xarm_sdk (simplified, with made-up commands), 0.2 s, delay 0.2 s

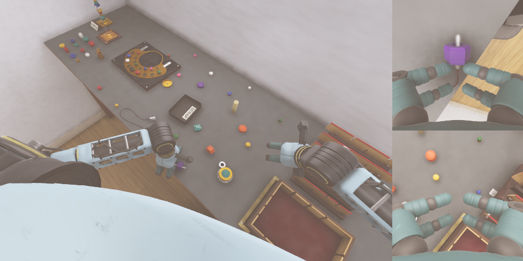R 432 -143 135, 48 15 -87, 30 -96 0, 14, tips 19 -15 109, 19 15 109, -19 15 109, -19 -15 109. L 296 202 4, 0 0 -100, -100 -6 0, 13, tips 19 15 109, 19 -15 109, -19 -15 109, -19 15 109. Base. Head 22 60. Camera 114 25 674, 46 19 -87, 37 -93 0
right.set_servo_cartesian([432.4, -143.4, 135.3, 180.0, -29.9, 17.2])
right.set_gripper_position(105)
right.move_thumb(18.6, -15.1, 109.1)
right.move_index(18.6, 15.0, 108.8)
right.move_middle(-18.6, 15.5, 109.0)
right.move_ring(-18.6, -15.3, 109.0)
left.set_servo_cartesian([296.3, 201.9, 4.1, 179.9, 0.1, -86.3])
left.set_gripper_position(102)
left.move_thumb(18.6, 14.7, 109.2)
left.move_index(18.6, -14.9, 109.1)
left.move_middle(-18.6, -14.6, 109.4)
left.move_ring(-18.6, 14.7, 109.1)
base.move(0.0, 0.0, 0.0)
head.move(21.9, 60.1)

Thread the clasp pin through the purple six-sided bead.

right.set_servo_cartesian([432.3, -143.2, 135.4, 179.9, -29.9, 17.2])
right.set_gripper_position(107)
right.move_thumb(18.6, -14.6, 109.3)
right.move_index(18.6, 15.2, 109.0)
right.move_middle(-18.6, 15.4, 109.1)
right.move_ring(-18.6, -15.2, 109.1)
left.set_servo_cartesian([298.7, 165.6, 27.0, 179.9, 0.1, -86.3])
left.set_gripper_position(104)
left.move_thumb(18.6, 14.3, 109.0)
left.move_index(18.6, -14.8, 109.0)
left.move_middle(-18.6, -14.4, 109.2)
left.move_ring(-18.6, 14.5, 108.9)
